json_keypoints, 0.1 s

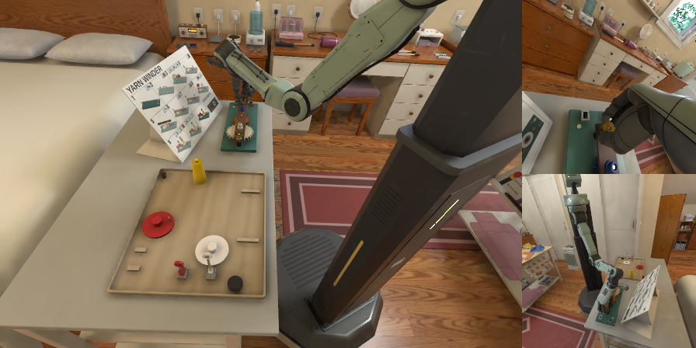R 675 110 79, 1 1 -100, 49 -87 0, 17, tips 20 38 148, 31 73 150, 7 77 149, -13 52 67. Base. Camera -282 526 630, 62 -35 -70, -45 -89 5
{"arm": {"points": [673.8, 109.1, 198.8, 665.7, 126.4, 78.9, 683.8, 93.9, 78.7], "thumb": [19.9, 38.4, 148.1], "index": [30.7, 72.8, 149.7], "middle": [7.1, 76.6, 149.4], "ring": [-13.4, 52.2, 67.4]}, "base": [0.0, 0.0, 0.000]}

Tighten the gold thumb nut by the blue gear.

{"arm": {"points": [676.0, 108.1, 198.8, 674.3, 119.7, 78.8, 678.0, 97.7, 78.7], "thumb": [20.3, 50.9, 144.1], "index": [29.2, 66.8, 147.7], "middle": [7.1, 71.1, 147.4], "ring": [-13.4, 51.6, 67.4]}, "base": [0.1, 0.0, 0.000]}
